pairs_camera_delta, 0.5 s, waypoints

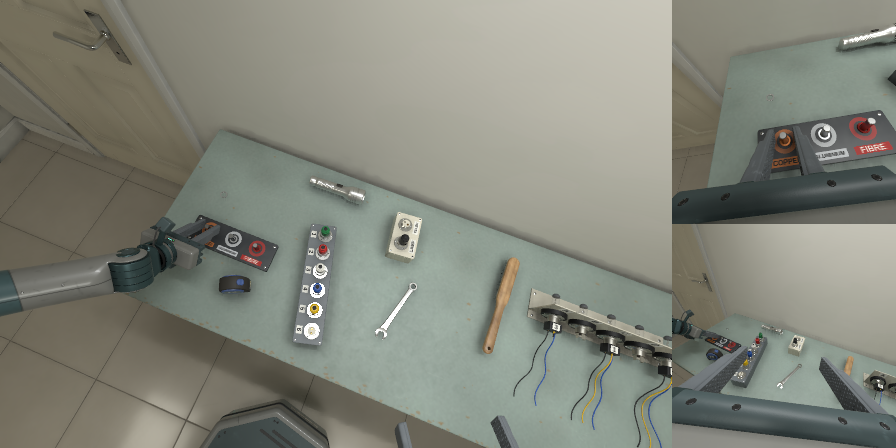R 154 274 427, -10 -63 77, 99 3 15, 128. L -340 9 863, 21 -31 93, 92 38 -8, 32. Base. Camera 1656, 5 -35 -93

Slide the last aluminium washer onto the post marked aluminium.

R: position x=+0 y=+0 z=+0 rotation rx=+0.1 ry=+0.0 rz=+0.0 | L: position x=+11 y=-63 z=-3 rotation rx=+4.7 ry=+4.3 rz=+3.6
